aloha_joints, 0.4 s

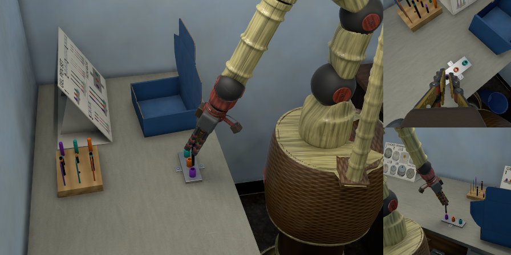R joints -16 -11 40 126 -68 15 101, 437 47 138, 37 -15 -92, -35 -94 1, 9. Torso joints 246. Base. Camera 367 1310 1193, 5 -79 -61, -100 -6 0
[-0.279, -0.192, 0.700, 2.199, -1.178, 0.268, 1.756, 0.07, 0.246, 0.000, 0.000, 0.000]

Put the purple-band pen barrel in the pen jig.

[-0.282, -0.203, 0.727, 2.184, -1.191, 0.267, 1.780, 0.00, 0.246, 0.000, 0.000, 0.000]
